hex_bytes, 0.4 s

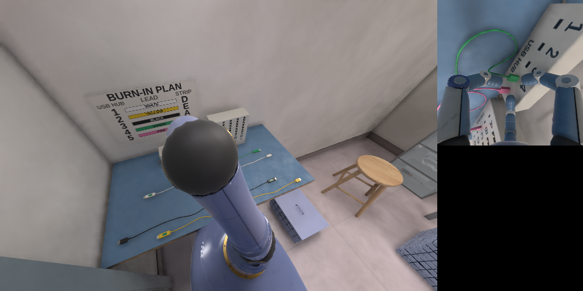R -144 576 471, -17 88 43, -33 -47 82, 37, tips 0 -22 132, 24 15 132, -25 16 132. Base. Camera 1419, 0 73 69, 100 0 0

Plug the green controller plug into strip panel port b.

7B77AC61F9A77F97FAC9D8008008007D07D880384E7C280D800800800
